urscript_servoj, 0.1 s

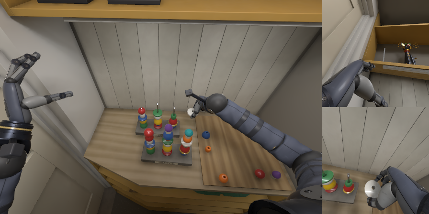R joints 21 49 -31 111 23 -74 78, 551 -299 235, 16 24 -96, 83 -56 0, 32, tips 15 14 124, 15 77 126, 6 45 62, -10 42 56, -22 42 51. L joints 4 34 -4 132 -11 -10 89, 517 182 554, 72 -69 -3, -41 -39 -82, 96, tips 15 12 123, 21 -106 124, 4 -106 125, -13 -107 122, -28 -104 102. Torso joints 896. Camera 127 -20 787, 66 -17 -73, -25 -97 0
servoj([0.3740, 0.8591, -0.5356, 1.9377, 0.4028, -1.2873, 1.3538]) # right
rq_move(170) # right
set_thumb([0.015, 0.014, 0.124]) # right
set_index([0.015, 0.077, 0.126]) # right
set_middle([0.006, 0.045, 0.062]) # right
set_ring([-0.010, 0.042, 0.056]) # right
set_little([-0.022, 0.042, 0.051]) # right
servoj([0.0623, 0.5886, -0.0774, 2.2973, -0.1946, -0.1803, 1.5459]) # left
rq_move(0) # left
set_thumb([0.015, 0.012, 0.123]) # left
set_index([0.021, -0.106, 0.124]) # left
set_middle([0.004, -0.106, 0.125]) # left
set_ring([-0.013, -0.107, 0.122]) # left
set_little([-0.028, -0.104, 0.102]) # left
set_torso([0.896])

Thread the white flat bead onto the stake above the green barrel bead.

servoj([0.4990, 0.7426, -0.5882, 1.8621, 0.3955, -1.3362, 1.2947]) # right
rq_move(210) # right
set_thumb([0.016, 0.032, 0.121]) # right
set_index([0.017, 0.059, 0.121]) # right
set_ring([-0.010, 0.042, 0.057]) # right
set_little([-0.022, 0.042, 0.050]) # right
servoj([0.0615, 0.5889, -0.0767, 2.2975, -0.1942, -0.1789, 1.5463]) # left
